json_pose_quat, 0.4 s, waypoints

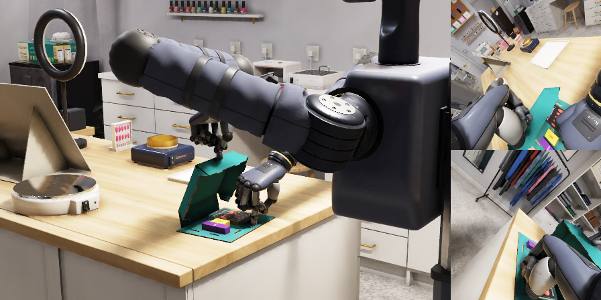R 385 -29 15, 15 20 -97, 17 96 22, 0, tips 21 44 80, 17 47 124, 6 43 74, -10 40 67, -22 39 60. L 465 -5 156, 0 0 -100, -93 36 0, 0, tips 21 -44 81, 19 -39 121, 6 -44 74, -10 -40 66, -22 -39 60. Base. Camera -500 1237 538, 59 -78 -23, -80 -60 -2
{"right": {"position": [0.385, -0.029, 0.015], "rotation": [0.066, 0.092, 0.988, 0.107], "gripper": 0.000, "thumb": [0.021, 0.044, 0.080], "index": [0.017, 0.047, 0.124], "middle": [0.006, 0.043, 0.074], "ring": [-0.010, 0.040, 0.067], "little": [-0.022, 0.039, 0.060]}, "left": {"position": [0.465, -0.005, 0.156], "rotation": [0.001, -0.567, 0.824, -0.001], "gripper": 0.000, "thumb": [0.021, -0.044, 0.081], "index": [0.019, -0.039, 0.121], "middle": [0.006, -0.044, 0.074], "ring": [-0.010, -0.040, 0.066], "little": [-0.022, -0.039, 0.060]}, "base": [0.000, 0.000, 0.000]}

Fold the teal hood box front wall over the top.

{"right": {"position": [0.385, -0.029, 0.006], "rotation": [0.061, 0.092, 0.989, 0.101], "thumb": [0.021, 0.045, 0.081], "index": [0.016, 0.053, 0.125], "middle": [0.007, 0.043, 0.074]}, "left": {"position": [0.463, -0.003, 0.126], "rotation": [0.000, -0.567, 0.823, 0.001], "index": [0.016, -0.051, 0.125], "middle": [0.006, -0.043, 0.074], "little": [-0.022, -0.038, 0.060]}}
